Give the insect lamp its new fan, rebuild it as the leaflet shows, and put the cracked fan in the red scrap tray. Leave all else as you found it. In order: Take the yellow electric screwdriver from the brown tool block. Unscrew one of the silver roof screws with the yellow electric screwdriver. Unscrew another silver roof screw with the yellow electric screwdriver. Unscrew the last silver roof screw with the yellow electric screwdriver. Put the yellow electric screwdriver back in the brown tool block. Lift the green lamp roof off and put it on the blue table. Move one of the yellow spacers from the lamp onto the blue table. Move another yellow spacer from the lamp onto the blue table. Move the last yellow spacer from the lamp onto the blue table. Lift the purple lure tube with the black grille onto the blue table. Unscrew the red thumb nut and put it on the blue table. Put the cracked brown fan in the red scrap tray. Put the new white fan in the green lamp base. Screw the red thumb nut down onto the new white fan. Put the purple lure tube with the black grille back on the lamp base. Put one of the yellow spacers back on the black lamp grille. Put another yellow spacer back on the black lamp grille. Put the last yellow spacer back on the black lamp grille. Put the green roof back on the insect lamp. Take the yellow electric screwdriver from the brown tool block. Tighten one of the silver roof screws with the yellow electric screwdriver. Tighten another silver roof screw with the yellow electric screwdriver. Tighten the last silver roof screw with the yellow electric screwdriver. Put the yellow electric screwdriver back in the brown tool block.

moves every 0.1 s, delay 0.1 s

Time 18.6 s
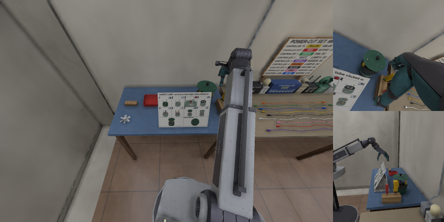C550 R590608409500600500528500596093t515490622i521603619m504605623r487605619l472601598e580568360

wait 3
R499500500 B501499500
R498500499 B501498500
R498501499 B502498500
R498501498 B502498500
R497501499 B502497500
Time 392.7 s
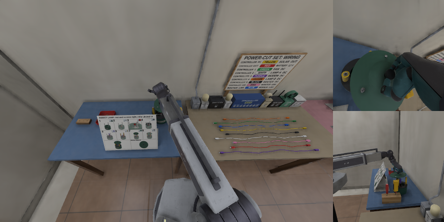C549 R496661410494599490548512587002t517531604i518563605m507532570r492528565l483531556e498610366

R481514519497501502500
R487514513
R494508506
R499502502
hold
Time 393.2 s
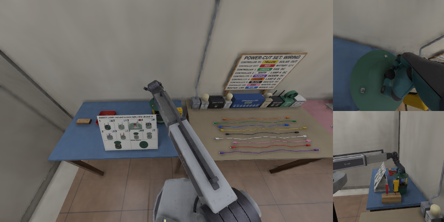C549 R486667418491598485550518585002t517531604i518563605m507532570r492528565l483531556e490614377

hold
R501502500500502501500
R501505500500504502500
R501506500500503502500
R501505500
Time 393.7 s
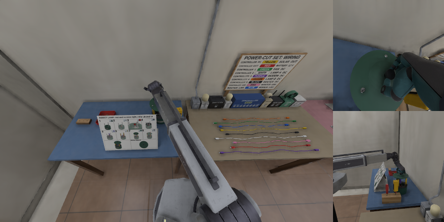C549 R486669418489598486552518583002t517531604i518563605m507532570r492528565l483531556e490615377

R500503500
R500502501
R501501501
hold
hold
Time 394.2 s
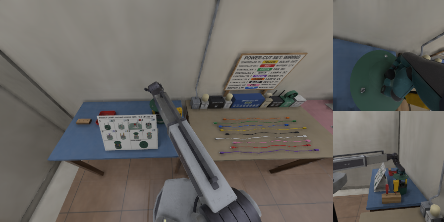C549 R486670418488598486552519583002t517531604i518563605m507532570r492528565l483531556e490616377

hold
R501501499499501500500
R501502499499501499500
R501503500
hold
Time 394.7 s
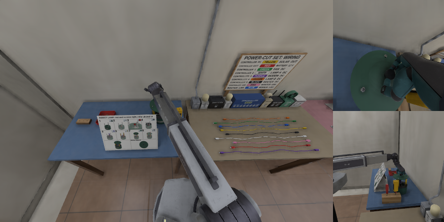C549 R486671418489598485553519583002t517531604i518563605m507532570r492528565l483531556e490617378

R501501501500499500500
R501500502500498500500
R500500502
R499500501500500500500
R499500500500502500500
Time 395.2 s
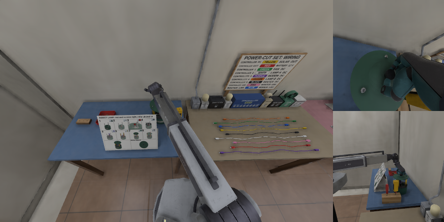C549 R486671419489598484552519583002t517531604i518563605m507532570r492528565l483531556e490617378

R500500499500503501500
R500500498t502508496
R501500497500499500500
R502500498500497500500
R502500499
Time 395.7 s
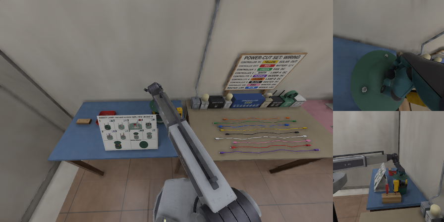C549 R486672418489598485553519583002t518531604i518564605m507532570r492528565l483531556e489618378

R503500499500501500500
R503500500500503500500
R503500501
R503500502500500500500
R502500502500498500500
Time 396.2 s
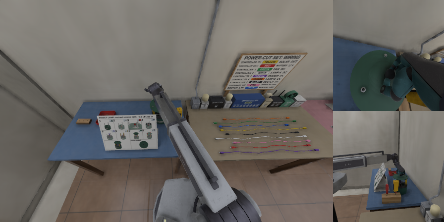C549 R487672418488598485554519582002t518531604i518563605m507532570r492528565l483531556e490618377

R501500502500497500500
R500500502500499500500
R499500502500502500500
R500500500
R500501499
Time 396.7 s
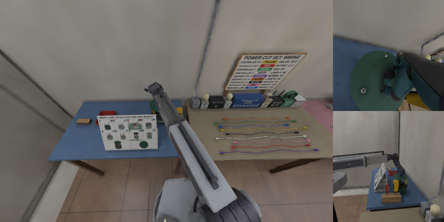C549 R486672419489598485553519583002t518531604i518563605m507532570r492528565l483531556e490618378

hold
R500501499
hold
R501500500
hold
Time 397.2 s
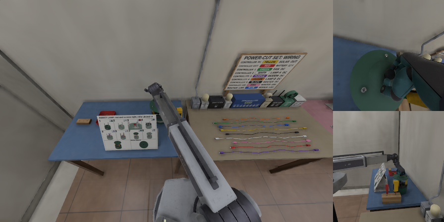C549 R486672418489598485553519583002t518531604i518563605m507532570r492528565l483531556e490618378

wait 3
R501501500
hold
hold
Rt500506497i501493497
Rt500502499i500498499r500500499
Rt500499500i500501500r500500501l499500500
Rr499500500l500500499
Rt500499500r500500499l501500500
Rt500499500i500501500r500500499l501500500
Rt500496501i500503500
Rt499492501i499507500m500501505r500500503l500500502
Rt499490502i499510500m500502510r500499505l500500508
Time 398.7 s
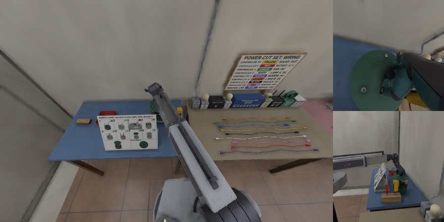C549 R486672418489598485553519582008t518527605i518567605m507532570r492528565l483531556e490618378

Rt499494501i499508500m500502511r500502509l499500510
Ri499504500m500503510l500500505
Rm500501503r500501504l500500505
Rm500502504r499502504l500501506
Rm499502505
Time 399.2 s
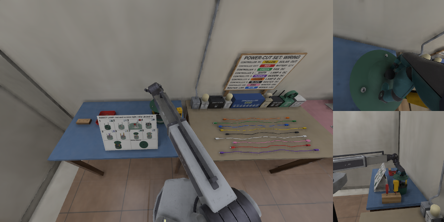C549 R486672418489598485553519582021t517519606i516576605m507535582r492530576l482531567e490618378

Rl500501502
Rm499503506r500500501l500501502
R500502500m500503506
R500501500m500503506
R500495500m500502506
R500487501m500502506r500500499
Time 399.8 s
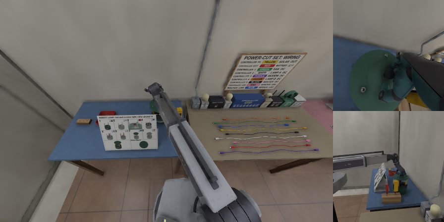C549 R486672418489598485553519582022t517519606i516577605m506536586r491531579l482532570e490618378

R501479501m500500501
R501476500m500499498
R501479500
R501485500m500499498
R501493500m500499498
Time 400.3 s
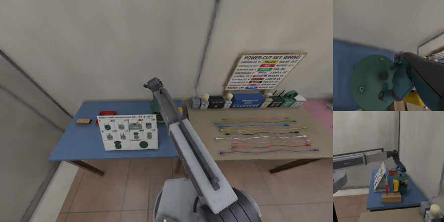C549 R486662418489598485553519582023t517519606i516576605m506537589r491532579l482532570e490609378

hold
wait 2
Ri500501502
Rt501496506i500507508m499506510
Rt502486513i503517514m498522527
Rt500477514i506522511m499552534
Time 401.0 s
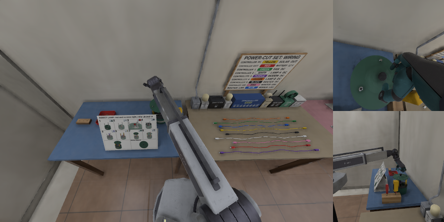C549 R486660418489598485553519582025t517518607i516579609m506537589r491532579l482532570e490608378

Rt496477509i505516505m501559523
Rt499486503i505507501m502541509
Rt501493501i503504499m502522500
Rt501497500
Rt498498500
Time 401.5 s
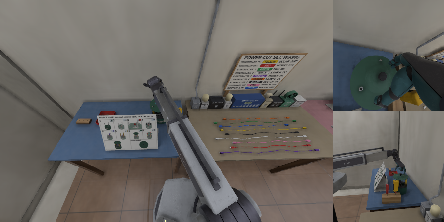C549 R486660418489598485553519582093t517491622i524602619m506603623r491532579l482532570e490608378

R506499498500503500500t498505500i500498501m500496500
R515498493501508498500t499509500i500494502m500492500
R523498489502513497500t500511500i500492503m500489500
R528497486502516497500t500504500i500492502m500496500
R531497485502518496500t500504500i500498501m500496500
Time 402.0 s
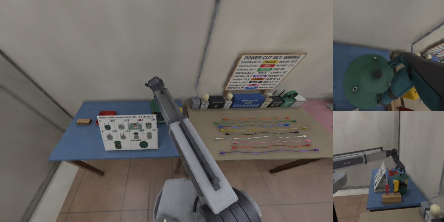C549 R492659416489599487562517577084t515499622i524598621m507597623r491532579l482532570e492608375

R532497485502518496500i500498501
R532497485501518496500i500497501m500499500
R532497485501518496500t500506500i499494501m500498500r500499497l501500499
R531498485502518496500t500499500i499500500m500500499r500500499l500500501
R531498485502518496500t500499500i500501500m500499500l500500501
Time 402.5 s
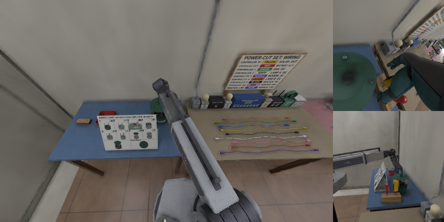C549 R510657407493600495586509550072t515505622i523590623m506593623r491531578l482532570e500607368

R532497485502519496500
R532497486501519495500
R527498487501516496500
R521499490501512497500
R514499494500508498500
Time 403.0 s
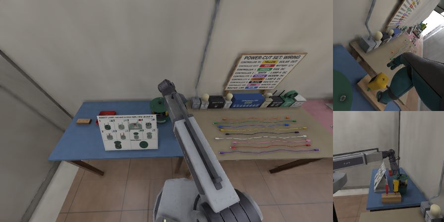C549 R524656400498600500597502522075t515503622i524592622m506592623r491532578l482532570e506608367

hold
hold
hold
R498512501500500499500
R497524502500499498500
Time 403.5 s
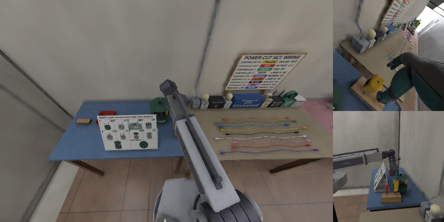C549 R527656398500600500599500515075t515503622i524592622m506592623r491532578l482532570e508608367

R498531502500499498500
R500533500
R501529500
R501521500
R501511500
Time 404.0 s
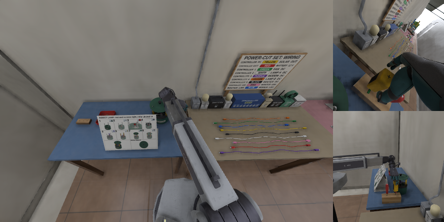C549 R526670399502600500599498516075t515503622i524592622m506592623r491532578l482532570e506621367

hold
hold
Rt500502500i500498501m500499500
Rt500505500i500495501m500495500
hold
Rt500504500i500496500m500495500
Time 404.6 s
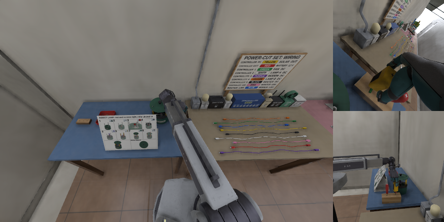C549 R526673399502600500599498516071t515505622i524590623m506591623r491532578l482532570e506623367

Rm500495500
Rt500502500i500497500m500495500
Rt500502500i500495500m500495500
Rt499503500i500495500m500495500
Rt499503500i500496500m500495500
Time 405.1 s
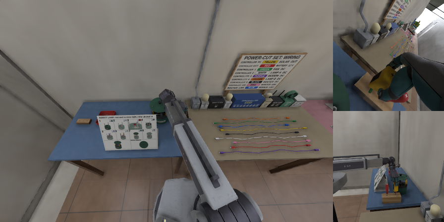C549 R526673399502600500599498516058t516510622i524583623m506582623r491532578l482532570e506623367

Rt500504500i500495500m500494500
Rt500504500i500495500m500494500
Rt500504500i500495500m500494500
Rt500504500i500495500m500494500
Ri500495500m500494500
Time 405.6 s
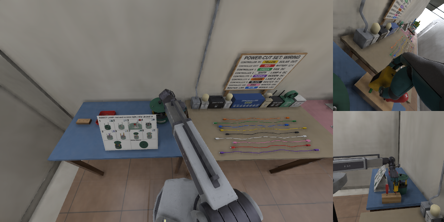C549 R526673399502600500599498516045t515515622i524576623m506574623r491532578l482532570e506623367

Rt500503500i500495500m500499500
Rt500504500i500494500
Rt500508498i500496499m500493498l501500500
Rt502524493i499488498m499484495r500499496l501500497
Rt504537485i498480495m499478491l502499496
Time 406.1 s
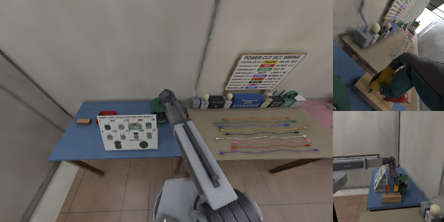C549 R526673399502600500599498516038t515518622i524572623m507571623r491532578l482532570e506623367

Rt504540483i497478494m499476490r500499496l502499496
Rt504541483i497477494m499475490r500499496l502499496
Rr500499496l501499496
Rr500499496l501499496
Rt505541482m498475489r500499496l501500496
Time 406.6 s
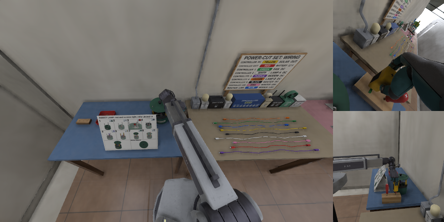C549 R526673399502600500599498516036t515520622i524570623m507570624r492530572l483530563e506623367

Rr500499496
Rr500499496l500500498
Rr500499496l500500498
R500499500
R500491500t504541482i498476493r500500496l500501499
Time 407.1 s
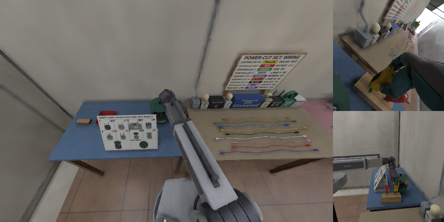C549 R526673399502600500599498516036t516520622i523571623m504570623r492528567l483530558e506623367

R501480500
R501468500
R501460501
R500457501500499500500
R500458503500498500500
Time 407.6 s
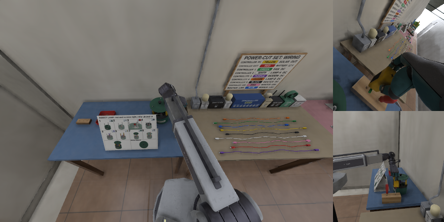C549 R526659399502600500599498516036t516519622i524570623m504569623r492529565l483531557e506613367

R497463511500495500500
R494469520500492500500
R491478528500488500500t503542482i497477494m501477490r500500498
R489486534500484500500
R487493541500482501500
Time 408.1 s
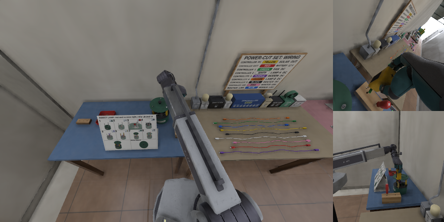C549 R522642410502600500594498534036t515519622i522570623m504569623r492528565l483531557e504596374

R485496546500481501500
R484499548500481501500
R483501547501481501500t502541482l501500500
R485505543501481501500
R488509537501482501500
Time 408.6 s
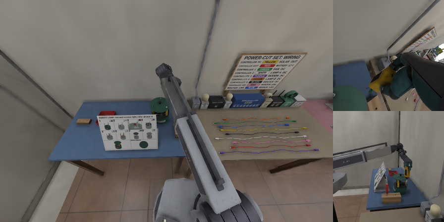C549 R514642435501600499577500564036t514519622i522570623m504570623r492528564l483531556e501596391

R490516530501487501500
R492521523501491501500
R496521514501495501500
R499518506500497501500
R500510502
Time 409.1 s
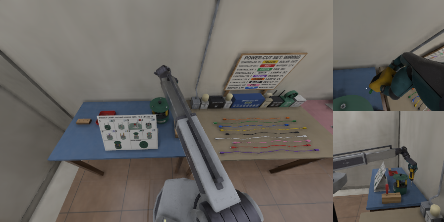C549 R510650445501600500566500575036t513519622i522570623m504570623r492528564l483531556e501602398

R501504500
R501500499501500500500
hold
R500499499
R497499496501500502500
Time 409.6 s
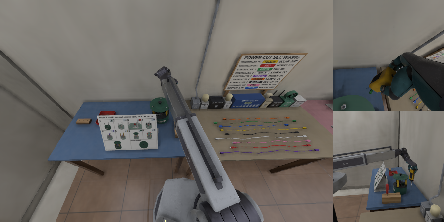C549 R510652445500600500566500576036t513519622i522570623m504570623r492528564l483531556e501604398

R494499493501500503500
R493499491501500502500
R494499492
R495499493
R496499494
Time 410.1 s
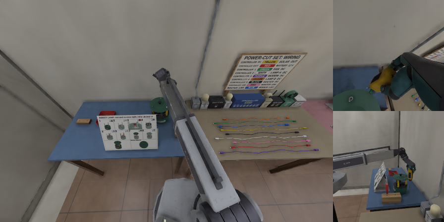C549 R506652442498600502566500576036t513519622i522570623m504570623r492528564l483531556e500604394

R496500495
R496500496
hold
R501499500
R505499504
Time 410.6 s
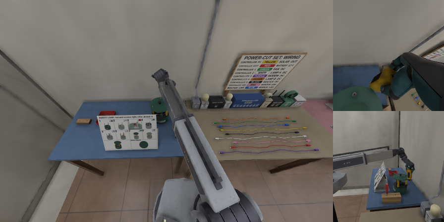C549 R505652440498600502565500576036t513519622i522570623m504570623r492528564l483531556e498605392

R508499508
R511499510
R511499510
R507499507
hold
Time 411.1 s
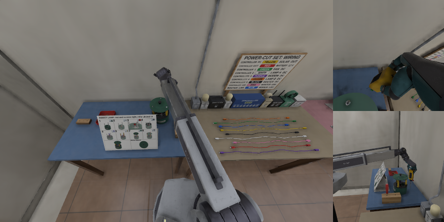C549 R509652444498600501565500576036t513519622i522570623m504570623r492528564l483531556e501604396

hold
hold
R501490500
R501480500
R501470499
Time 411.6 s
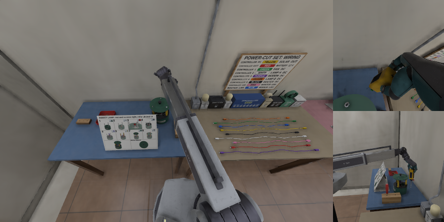C549 R509650445498600501565500576036t513519622i522570623m504570623r492528564l483531556e501603396

R501464500
R501461500
R500459500500499500500
R496456498500497500500
R490455496500496500500
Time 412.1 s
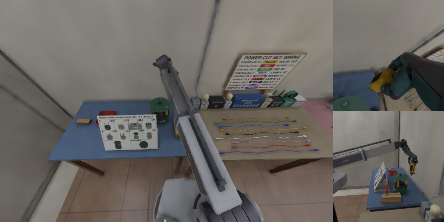C549 R508630444498600501565500576036t513519622i522570623m504570623r492528564l483531556e501587397

R478463491500494500500
R466474487500491500500
R462488486499490500500
R466499488499492500500
R476506491500495500500
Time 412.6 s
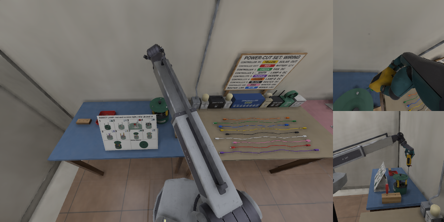C549 R493616439498600501553501585036t513519622i522569623m504570623r492528564l483531556e492573391

R485508494t506542482
R494506497
hold
hold
hold
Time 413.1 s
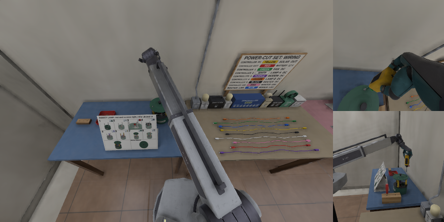C549 R487619437498600501551500586036t513519622i522570623m504569623r492528564l483531556e486576388

hold
R500502501
R499506501
R499507501
R501507500
R501506500
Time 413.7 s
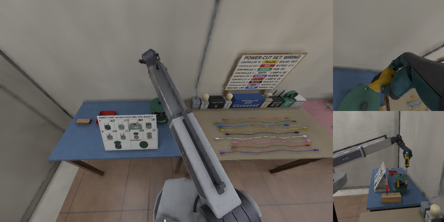C549 R487622437498600501551500586036t513519622i522570623m504569623r492528564l483531556e486578388

R501505500
R501505500
R501505500
R501503500
R501501500
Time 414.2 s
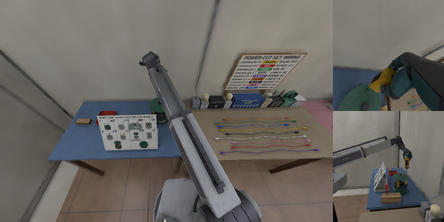C549 R487625437498600501551500586036t513519622i522570623m504569623r492528564l483531556e486581388

R501504500
R501507500
R501507500
hold
hold
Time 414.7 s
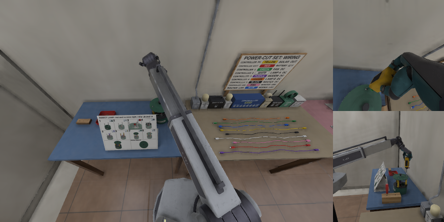C549 R487625437498600501551500586036t513519622i522569623m504569623r492528564l483531556e486581389

R501508500
hold
hold
hold
R501508501
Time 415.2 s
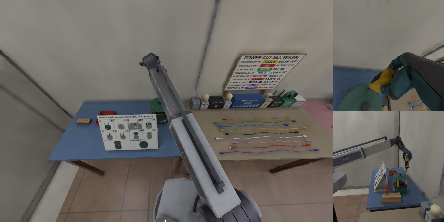C549 R487625437498600501551500586036t513519622i522569623m504569623r492528564l483531556e486581389

hold
hold
hold
R501508500
hold
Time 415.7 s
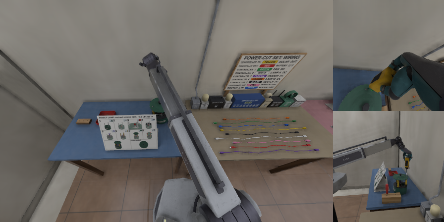C549 R487626438498600501551500586036t513519622i522569623m504569623r492528564l483531556e486582389

hold
R500508501
hold
hold
hold
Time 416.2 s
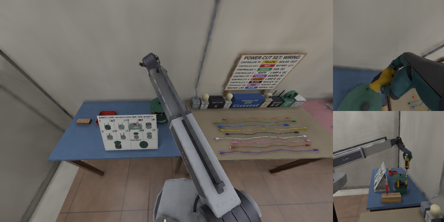C549 R487626438498600501551500586036t513519622i522569623m504569623r492528564l483531556e486582389

R501506500
R501504500
R501501500
R501499500
hold
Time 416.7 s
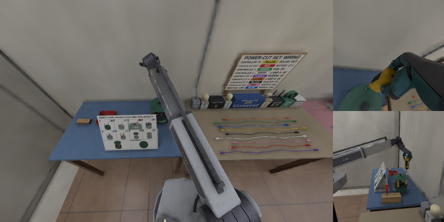C549 R487626437498600501551500586036t513519622i522570623m504569623r492528564l483531556e486582389

R501499500
hold
hold
R501502500
R501504500
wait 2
R501502500
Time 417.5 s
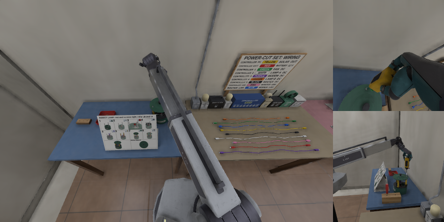C549 R487626437498600501551500586036t513519622i522569623m504569623r492528564l483531556e486582389

R501500500
R501499500
hold
hold
hold
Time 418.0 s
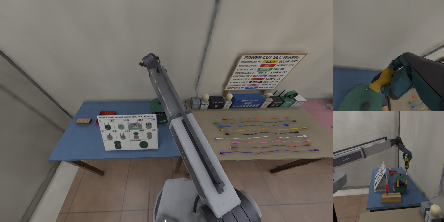C549 R487626437498600501551500586036t513519622i522570623m504569623r492528564l483531556e486582388

R501502500
R501504500
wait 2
R501502501
R501500501
R501499500
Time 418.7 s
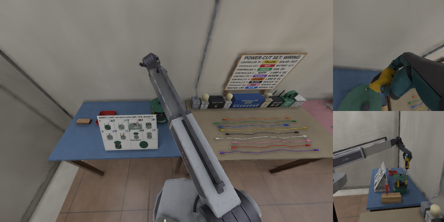C549 R487626437498600501551500586036t513519622i522570623m504569623r492528564l483531556e486582389

hold
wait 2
R501502500
R501504500
R501504500
hold
